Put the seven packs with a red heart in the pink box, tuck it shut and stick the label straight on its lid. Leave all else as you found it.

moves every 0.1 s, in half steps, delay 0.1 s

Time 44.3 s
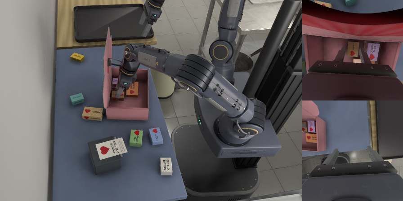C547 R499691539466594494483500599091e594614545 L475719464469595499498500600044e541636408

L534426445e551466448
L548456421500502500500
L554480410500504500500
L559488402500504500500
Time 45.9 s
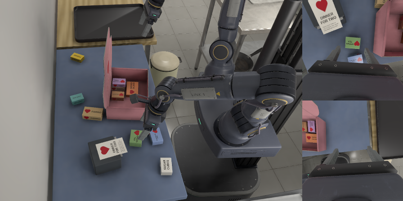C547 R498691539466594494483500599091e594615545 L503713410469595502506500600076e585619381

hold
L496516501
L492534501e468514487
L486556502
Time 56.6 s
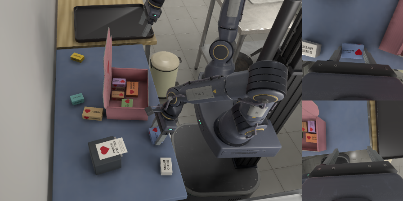C547 R499691539466594494483500599091e594614545 L517728414472596493475500597064e580619384

L507428519
L510422526
L510428528
L509442522
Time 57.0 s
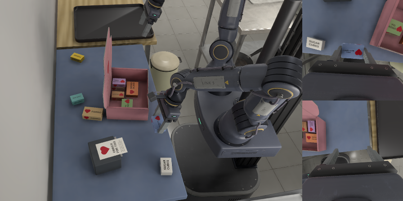C547 R499691539466594494483500599091e594614545 L518713418472596493476500597064e590616386

L506462515
L503480507
hold
hold
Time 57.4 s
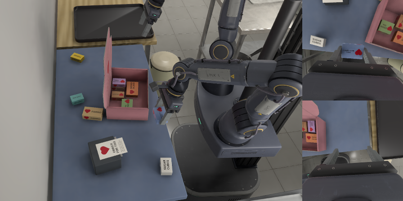C547 R499691539466594494483500599091e594614545 L519706421472596493476500597064e595616387

hold
hold
hold
L502500500
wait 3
L491498519500504502500
L475498538500508502500
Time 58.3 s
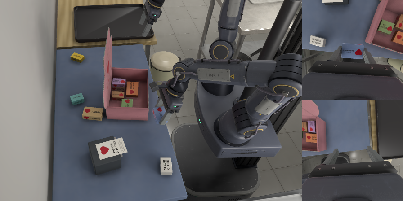C547 R499691539466594494483500599091e594614545 L519706421472596493476500597064e594616387

L459496562500514500500
L446494578500518500500e406520505
L441496587500520500500
L443504588500518500500
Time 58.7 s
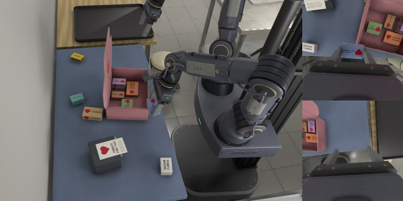C547 R499691539466594494483500599091e594614545 L511705434471596495485500599064e580618387

L453530573500516502500
L464558557500512502500
L481580529502506500500
L494592509
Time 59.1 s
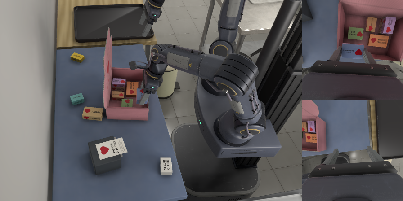C547 R499691539466594494483500599091e594614545 L500712450471596498496501600064e561624394

L502574498
L504552499500500502507
L502522498
L502506498
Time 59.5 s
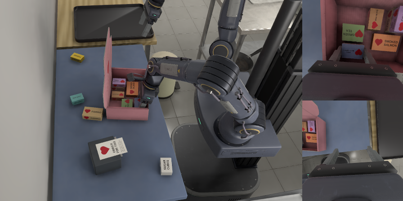C547 R499691539466594494483500599091e594614545 L499729451471596499497500600064e552628398

hold
hold
hold
hold
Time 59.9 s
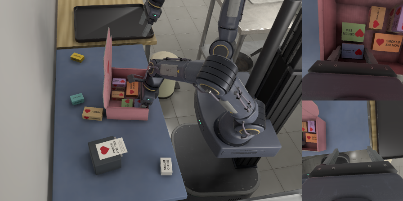C547 R499691539466594494483500599091e594614545 L499729451470596499497500600071e552628398

hold
hold
hold
L500498498
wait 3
L502474500e508498487
L502448500e521490483
L502420498
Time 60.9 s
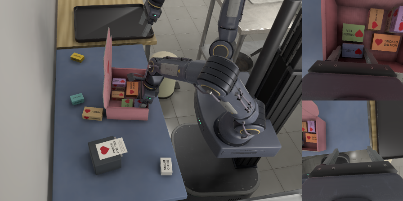C547 R499691539466594494483500599091e594615545 L499725451470596499497500600071e553628397

L505402495502504500519
L520404477504514503500
L539424458505526505500
L552454444505532505500
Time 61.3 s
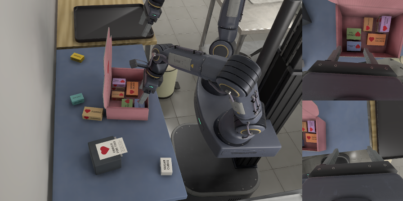C547 R499691539466594494483500599091e594615545 L502706448469595503504498600071e564623391

L555474438507536507500
L555486440507538507500
L550488441507540507500
L535488447507540505500
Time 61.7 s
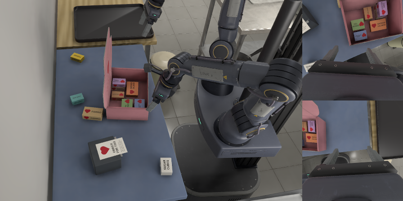C547 R499691539466594494483500599091e594615545 L515701433467593518535494594090e596616385

L518490454507538505500
L498494461507538507500
L481496466507540509500
L462500475507540507500
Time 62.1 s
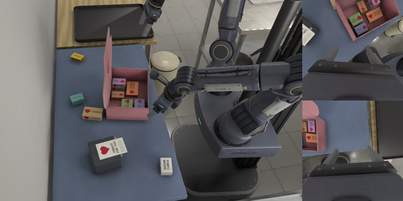C547 R499691539466594494483500599091e594615545 L515699426469590531556492582090e603615387

L444502481507538507500
L427506488507538507500
L414506494507538507500
L407508497507538507500
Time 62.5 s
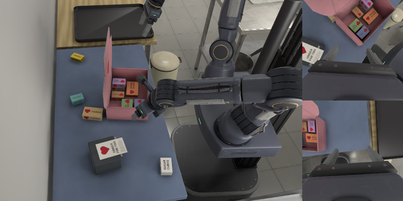C547 R499691539466594494483500599091e594615545 L502700422475586544578491562090e590620379

L405506496509538510500
L408506495509538510500
L408506493507538509500
L410506495507536509500
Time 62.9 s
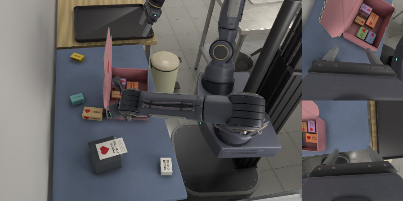C547 R499691539466594494483500599091e594615545 L479702421486582556594493534090e562637369

L408508495507536507500
L412508493507534507500
L422508495507532507500
L432520509507528507500
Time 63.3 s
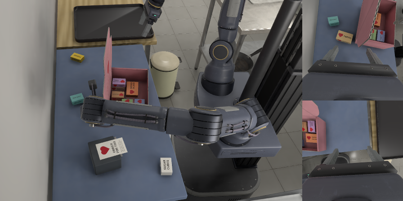C547 R498691539466594494483500599091e594615545 L463704420497579561599496510090e544651372

L437542526505526507500
L456550535503518505500
L482544537
L498528524
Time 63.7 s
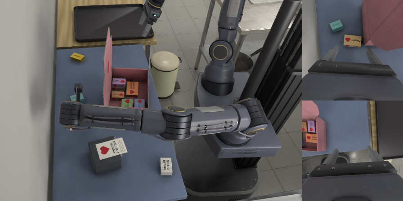C547 R498691539466594494483500599091e594615545 L451714427505576564600499493090e527670386

L503510509500498502500
L500500500
hold
hold
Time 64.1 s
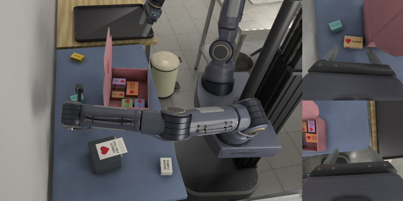C547 R499691539466594494483500599091e594614545 L451715428504577564600500494090e527670385

L503506505498500502500
L504520513494500501500
L504538523490500500500
L504554535490500500500
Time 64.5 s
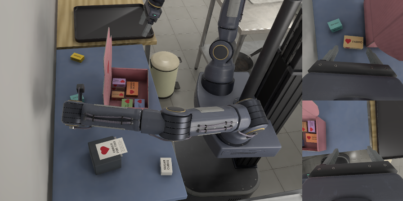C547 R499691539466594494483500599091e594615545 L451720430504579561600500494090e527669386

L504552535494500501500
L506538527
L504520515
hold
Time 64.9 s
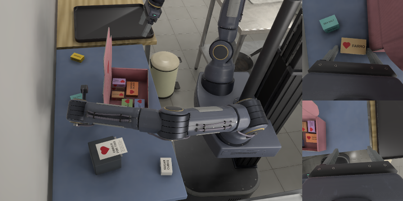C547 R499691539466594494483500599091e594615545 L452729436504581559600500494090e526671386

L502500502
L502498500500500500497
hold
hold
hold
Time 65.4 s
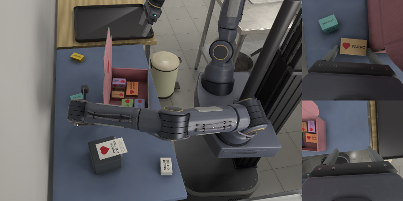C547 R499691539466594494483500599091e594615545 L452729436504581559600500494087e526671386

L502498500500500500497
hold
L502498500500500500497
hold
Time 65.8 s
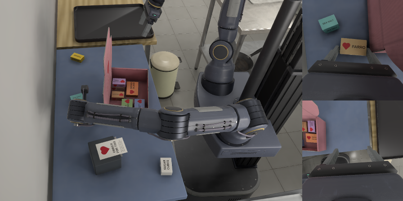C547 R499691539466594494483500599091e594615545 L452729437504581559600500494081e526671387

L500498498500500502497
Le499508496
L502498498500500500497
L502498500
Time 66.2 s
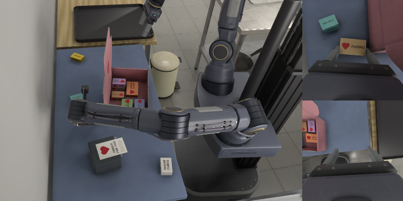C547 R499691539466594494483500599091e594615545 L452729436503581559600500494079e526671386

hold
L501486494
L501468482
L501446460
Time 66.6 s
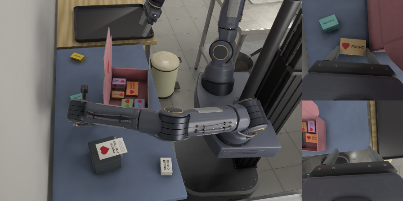C547 R499691539466594494483500599091e594615545 L452726435504581559600500494078e526671386

L500428437
L501422423
L500424417
L500438427
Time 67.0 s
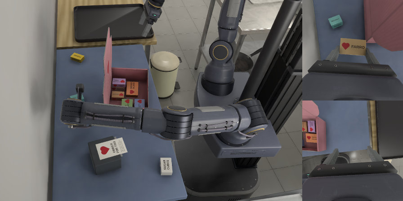C547 R499691539466594494483500599091e594615545 L451711419503581559600500494078e528668385

L501458445
L501476468
L502490488
hold
